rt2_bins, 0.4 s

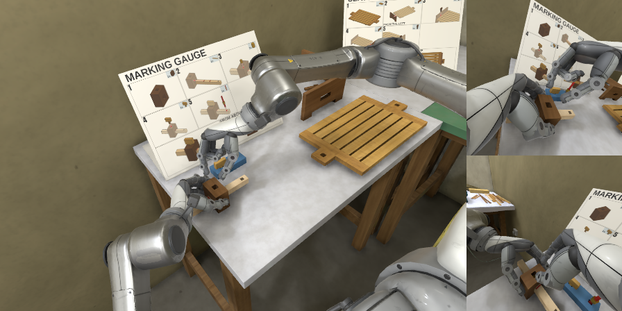R 534 210 96, -19 39 -90, 79 60 9, 11, tips 15 31 134, 17 70 135, 7 47 80, -11 44 71. L 522 220 40, 8 -84 -54, -100 -10 0, 53, tips 13 -16 134, 25 -85 135, 6 -86 135, -11 -86 131. Camera 75 395 584, 66 -34 -67, -52 -85 -8

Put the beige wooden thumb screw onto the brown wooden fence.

0 154 108 123 110 128 78 216 128 129 128 128 128 128 128 128 128 128 128 128 128 128 128 128 128 128 160 128 128 128 128 128 128 128 128 128 128 128 128
